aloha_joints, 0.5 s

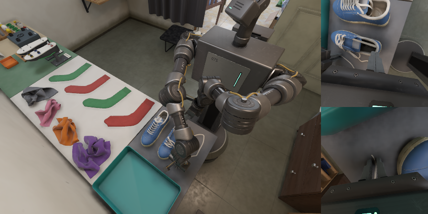R joints 89 -19 -124 49 -63 21 -15, 566 61 13, 0 0 -100, -3 -100 0, 14. L joints 106 -10 -104 130 -70 -19 143, 347 -51 140, 27 -24 -93, -96 -8 -26, 0. Torso joints 719. Base. Camera 767 147 920, -41 -39 -83, -65 76 -4
[1.855, -0.177, -1.808, 2.277, -1.225, -0.334, 2.487, 0.00, 1.557, -0.337, -2.165, 0.856, -1.096, 0.365, -0.258, 0.13, 0.719, 0.000, 0.000, 0.000]

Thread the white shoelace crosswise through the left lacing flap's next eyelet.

[1.855, -0.177, -1.808, 2.277, -1.225, -0.334, 2.487, 0.00, 1.566, -0.335, -2.160, 0.864, -1.101, 0.368, -0.256, 0.00, 0.719, 0.000, 0.000, 0.000]
